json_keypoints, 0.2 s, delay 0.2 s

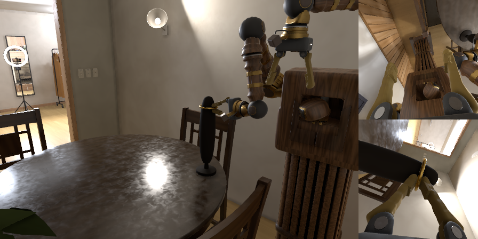R 301 -368 331, -11 -98 -15, -1 -15 99, 6. L 430 -22 486, 0 1 -100, 0 -100 -1, 100. Camera 1153 239 575, -69 -67 -27, -70 72 0
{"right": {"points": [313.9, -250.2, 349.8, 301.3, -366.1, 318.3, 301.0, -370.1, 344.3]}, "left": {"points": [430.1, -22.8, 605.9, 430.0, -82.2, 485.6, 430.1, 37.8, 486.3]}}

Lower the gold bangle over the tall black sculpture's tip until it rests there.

{"right": {"points": [313.6, -249.3, 333.0, 301.3, -364.4, 296.4, 300.5, -370.0, 332.4]}, "left": {"points": [430.0, -22.7, 606.0, 430.0, -82.2, 485.8, 430.1, 37.8, 486.3]}}
